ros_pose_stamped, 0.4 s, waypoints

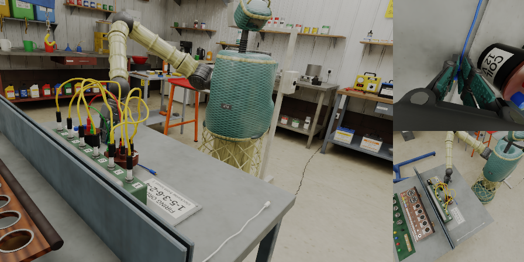R 706 -380 22, 32 -9 -94, 91 -26 33, 10. Base. Camera 1484 376 467, -87 -36 -34, -42 90 11
pose: {position: {x: 0.7065, y: -0.3803, z: 0.0218}, orientation: {x: 0.787, y: 0.594, z: 0.100, w: 0.134}}
gripper: {position: 0.0097}
base: {forward: 0.0000, left: 0.0000, turn_left: 0.000}

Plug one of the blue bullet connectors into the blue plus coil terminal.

pose: {position: {x: 0.6983, y: -0.3800, z: 0.0213}, orientation: {x: 0.792, y: 0.588, z: 0.099, w: 0.133}}
gripper: {position: 0.0046}
base: {forward: -0.0001, left: 0.0000, turn_left: 0.000}
